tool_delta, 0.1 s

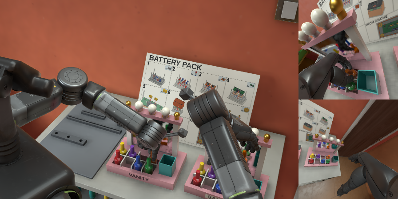R 203 697 710, 0 100 -1, 85 0 53, 96, tips 15 -12 123, 21 106 124, 4 106 125, -13 107 122, -28 104 102. L 8 965 974, 3 100 2, 15 2 -99, 20, tips 14 -29 125, 24 -63 126, 6 -64 125, -10 -42 58, -22 -41 52. Camera 1039, 0 59 80, 100 1 0

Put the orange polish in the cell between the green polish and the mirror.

R500500500 L500500500500500500504t501502500i500498499m500497500r500501505l501501504
